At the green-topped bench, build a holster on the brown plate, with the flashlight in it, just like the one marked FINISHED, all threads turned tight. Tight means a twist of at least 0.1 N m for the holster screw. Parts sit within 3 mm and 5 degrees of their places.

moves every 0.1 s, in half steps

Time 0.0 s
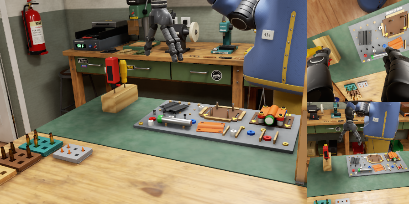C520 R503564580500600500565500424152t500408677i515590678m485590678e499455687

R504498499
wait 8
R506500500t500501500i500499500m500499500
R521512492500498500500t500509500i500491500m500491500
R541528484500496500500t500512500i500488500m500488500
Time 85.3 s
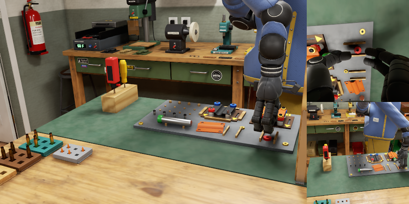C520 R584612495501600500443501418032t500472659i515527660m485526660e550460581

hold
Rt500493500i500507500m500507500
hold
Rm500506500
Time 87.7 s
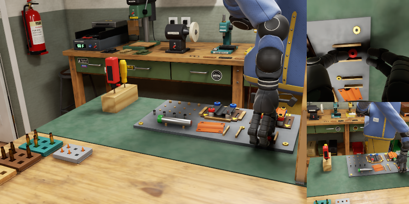C520 R580621492500600500443500418046t500465659i515534660m485534660e553464576

R490498478500498500500e519504487
R490498478e517506486
R490496480500500500500e514506488
R493496483e512506489
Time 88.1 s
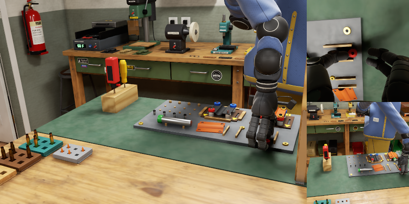C520 R578621487500600501444501417046t500465659i515534660m485534660e558463573

R499494491e506504494
R502488501e502498501
R503474505
R500460500
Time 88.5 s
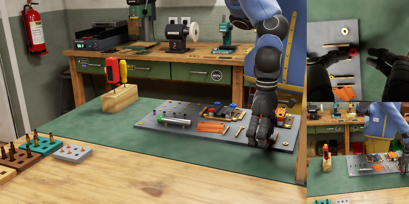C520 R578618486500600501444501417046t500465659i515534660m485534660e559462574

R497462491
R494474486e513494498
R497488489e510500495
Re503502497
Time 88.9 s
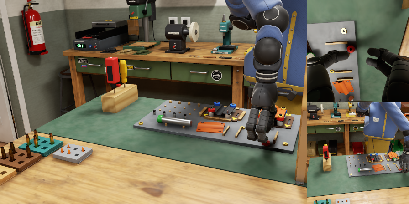C520 R576612484500600501444501417046t500465659i515534660m485534660e561459575

hold
hold
R506488514500504500500t500503500i500496500m500496500
R510484526500508500500t500504500i500495500m500495500
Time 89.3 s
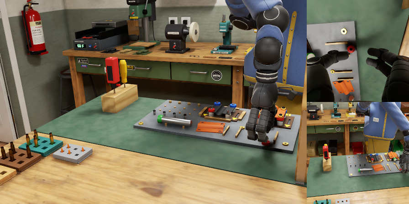C520 R577612485500600501443501418045t500465659i515533660m485533660e561458576

R512492529500508500500m500495500
R513506525500506500500t500505500i500496500m500496500
R508506515t500502500i500499500m500499500
Rt500502500i500498500m500498500
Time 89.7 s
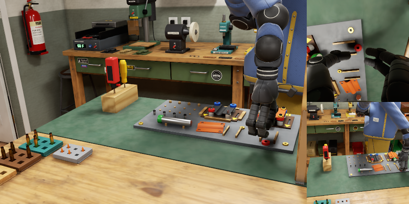C520 R579612490500600500439500421035t500470659i515528660m485528660e559456578

Rt500500499i500499500
Rt500502499i500498500m500497499
R502502501t500500499i500500501m500499500
R503518499t500501501i500499501
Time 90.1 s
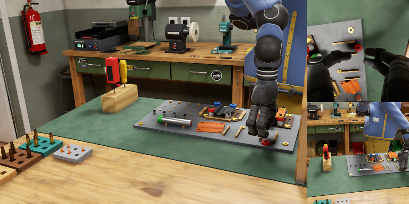C520 R579613489500600501439501421033t500471658i515527660m485526660e559456578

R503534499m500501500
R503536499
R502528501
R503514503
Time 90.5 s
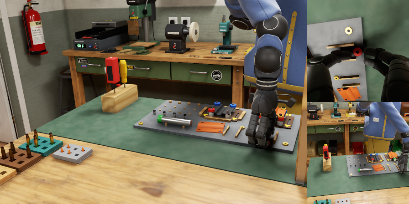C520 R579620489500600501439501421032t500472659i515526660m485527660e558461575

hold
hold
hold
Rt500504500i500495500m500496501
Rt500505500
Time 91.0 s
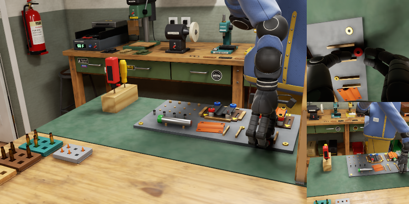C520 R579620489500600501439501421031t500473659i515525661m485526660e558461575

Ri500494500m500495500
Rt500503500i500494500m500494500
Rt500503500i500494500m500494500
Rt500503500i500494500m500495500
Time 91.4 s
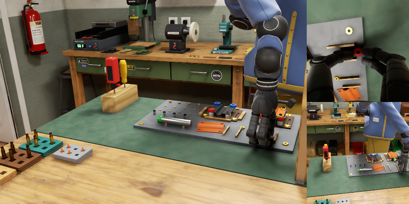C520 R579620489500600501439501421019t500478659i515518661m485519661e558461575

Rt500503500i500494500m500494500
Rt500504500i500494500m500494500
Rt500499499i500500499m500494499
Rm500494500
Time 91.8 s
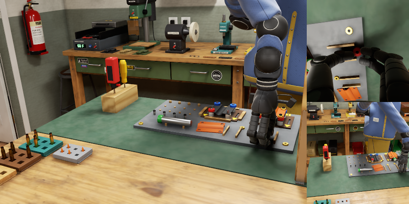C520 R579620489500600501439501421013t500479660i515515662m485513660e558461575

Rm500495500
Rt500502500i500498500m500500499
Rt500504499i500497499m500500499
Rt500502500i500499500m500498500
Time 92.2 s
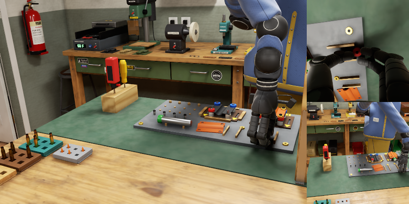C520 R579620489500600501439501421011t500479659i515515661m485510659e558461575

Rt500503499i500498499m500498500
Rt500505498i500496498m500497499
R500494500
R500478500t500505498i500495498m500497499
